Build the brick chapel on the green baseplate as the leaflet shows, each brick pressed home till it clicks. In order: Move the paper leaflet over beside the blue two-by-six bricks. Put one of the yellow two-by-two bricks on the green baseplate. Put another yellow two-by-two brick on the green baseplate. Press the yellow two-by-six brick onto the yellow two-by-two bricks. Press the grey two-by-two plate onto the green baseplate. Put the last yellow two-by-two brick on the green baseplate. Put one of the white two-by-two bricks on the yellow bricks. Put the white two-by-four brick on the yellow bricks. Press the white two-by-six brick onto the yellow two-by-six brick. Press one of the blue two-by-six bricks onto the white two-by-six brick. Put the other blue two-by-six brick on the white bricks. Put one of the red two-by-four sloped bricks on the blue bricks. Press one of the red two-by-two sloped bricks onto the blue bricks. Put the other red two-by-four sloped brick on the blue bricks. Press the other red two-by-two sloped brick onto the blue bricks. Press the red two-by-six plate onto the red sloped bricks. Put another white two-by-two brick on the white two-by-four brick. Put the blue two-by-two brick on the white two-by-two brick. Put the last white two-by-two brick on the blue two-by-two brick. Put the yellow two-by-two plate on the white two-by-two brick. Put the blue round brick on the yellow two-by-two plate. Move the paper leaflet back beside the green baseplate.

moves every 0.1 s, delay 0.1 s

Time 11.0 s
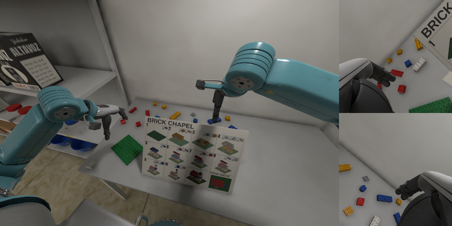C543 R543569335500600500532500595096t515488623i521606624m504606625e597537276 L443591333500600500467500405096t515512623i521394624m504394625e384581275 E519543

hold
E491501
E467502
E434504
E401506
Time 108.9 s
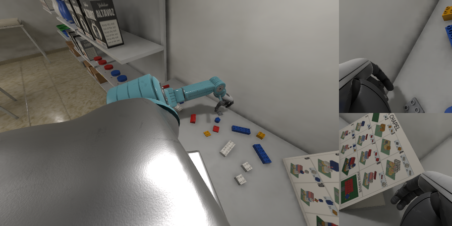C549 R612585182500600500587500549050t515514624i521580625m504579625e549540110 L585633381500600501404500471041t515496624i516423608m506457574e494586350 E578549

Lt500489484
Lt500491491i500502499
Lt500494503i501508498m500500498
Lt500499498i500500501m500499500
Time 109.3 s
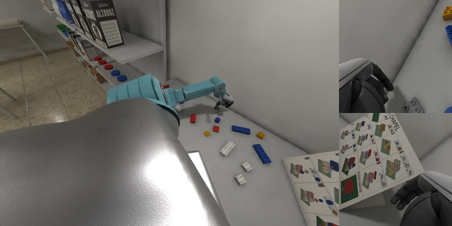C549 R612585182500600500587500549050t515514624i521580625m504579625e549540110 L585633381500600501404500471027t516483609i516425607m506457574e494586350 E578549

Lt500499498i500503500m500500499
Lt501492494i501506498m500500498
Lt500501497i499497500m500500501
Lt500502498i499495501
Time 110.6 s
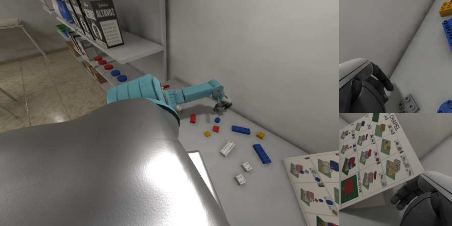C549 R612585182500600500587500549050t515514624i521580625m504579625e549540110 L584640381500600500404500471027t516482606i516425607m506456574e495587349 E578549

L500517500
L500510500
L500505500
L500503500
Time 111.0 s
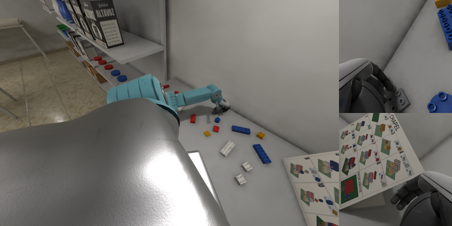C549 R612585182500600500587500549050t515514624i521580625m504579625e549540110 L584645381501600500404500471027t516482606i516425607m506456574e495589347 E578549

hold
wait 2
L500499500
L501498500
hold
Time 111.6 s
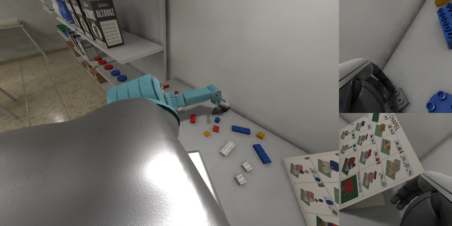C549 R612585182500600500587500549050t515514624i521580625m504579625e549540110 L584645381501600500404500471027t516482606i516425607m506456574e496589347 E578549

hold
hold
Lt501495500i501505500
Lt501489500i501511500
Lt501489500i501511500
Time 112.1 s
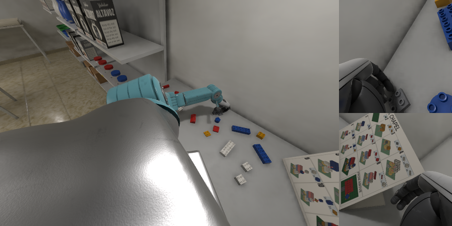C549 R612585182500600500587500549050t515514624i521580625m504579625e549540110 L584645381501600500404500471023t516480607i517427607m506456574e496589347 E578549

Lt501492500i500505500
Lt501500500i500501499
Lt500504499i501503498m500500499
Lt499502498i501506497m500500497
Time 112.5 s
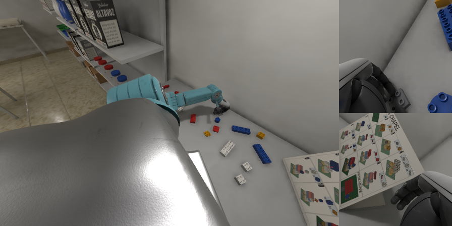C549 R612585182500600500587500549050t515514624i521580625m504579625e549540110 L584644381501600500404501471015t517474607i517432608m506456574e496589347 E578549

Lt499500498
L500498500t500498499m500500497
L500495500t501495499i501506499m500500497
L499487500m500500497
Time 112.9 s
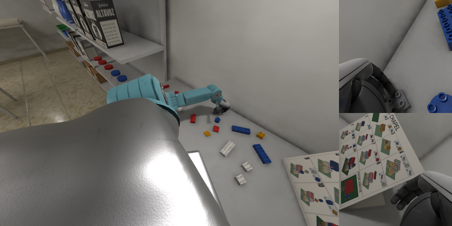C549 R612585182500600500587500549050t515514624i521580625m504579625e549540110 L584644381501600500404500471016t517477607i518434607m506456571e496589347 E578549

L498478500t500495498i501507498m500500497
L489473500m500500497
L473473500
L460479500m500500497e457491508
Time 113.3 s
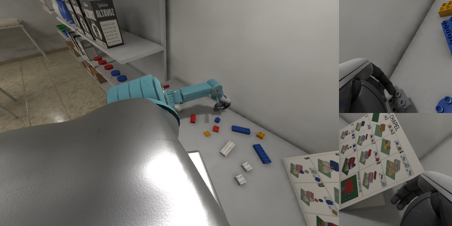C549 R612585182500600500587500549050t515514624i521580625m504579625e549540110 L581635381501600500404501471016t518476607i517434608m506456567e492586350 E578549

L453487500e453492504
L451493499m500500497
L450497499
R500500500 L449499499
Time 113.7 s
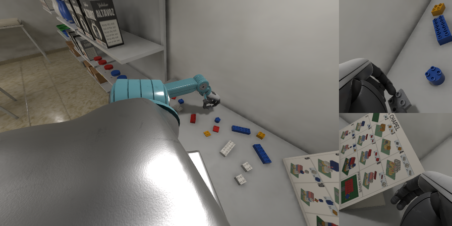C549 R612585182500600500587500549050t515514624i521580625m504579625e549540110 L561629381501600500404501471016t518476607i517434608m506456564e472583352 E578549

L449501500499499501500
L450501500
L450501500
L449501499500500500500
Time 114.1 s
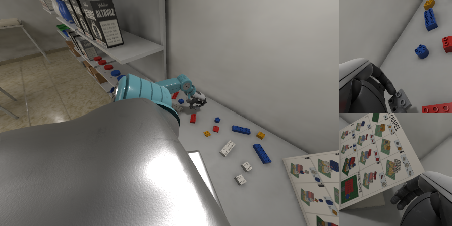C549 R612585182500600500587500549050t515514624i521580625m504579625e549540110 L537629380501600500404501471016t518476607i517434608m506456563e449580344 E578549

L449501499
L449501500
L450501500
L450501499
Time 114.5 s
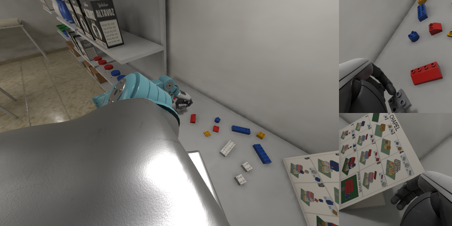C549 R612585182500600500587500549050t515514624i521580625m504579625e549540110 L516629380501600500404501471016t518476607i517434608m506456563e435577332 E578549

L450501499
L450501499
L450501500500499500500e485500471
L450501500e490506470
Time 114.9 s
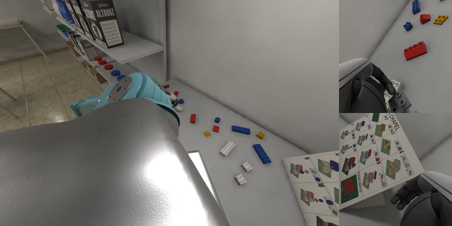C549 R612585182500600500587500549050t515514624i521580625m504579625e549540110 L497630380501600500404501471016t518476607i517434608m506456563e427575323 E578549

L450501499e491502474
L450501499499500501500e493502477
L450501499t498496497i502508496m500499499e497505480
L451502499
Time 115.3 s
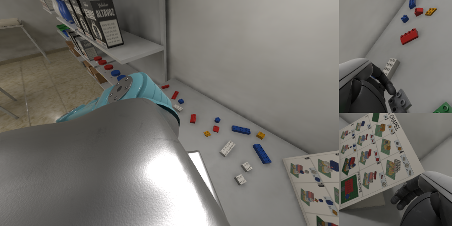C549 R612585182500600500587500549050t515514624i521580625m504579625e549540110 L473630379501600500405501470016t518476607i517434608m506456563e423577309 E578549

L451502500
L450504500
L451507499500499500500
L458512499
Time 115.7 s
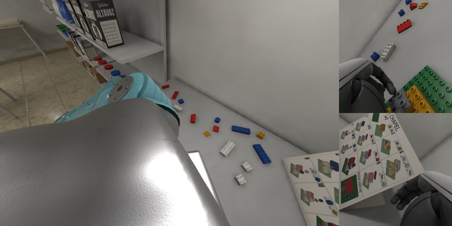C549 R612585182500600500587500549050t515514624i521580625m504579625e549540110 L454631379501600500405501470016t517475607i518434608m506455562e421575306 E578549

L470518499
L483519500
L494515500
L499509501
